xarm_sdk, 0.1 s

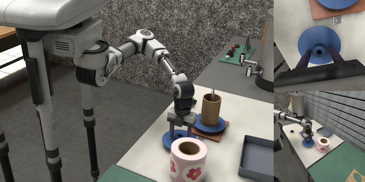R 579 102 46, 0 -1 -100, 99 -11 0, 62. Base. Camera 755 -974 867, -28 82 -49, 94 33 0
arm.set_servo_cartesian([578.7, 101.8, 46.1, -179.8, 0.3, 83.6])
arm.set_gripper_position(482)
base.move(0.0, 0.0, 0.0)

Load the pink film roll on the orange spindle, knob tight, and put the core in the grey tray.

arm.set_servo_cartesian([582.1, 107.2, 88.1, -179.8, 0.3, 83.6])
base.move(-0.1, -0.1, 0.0)
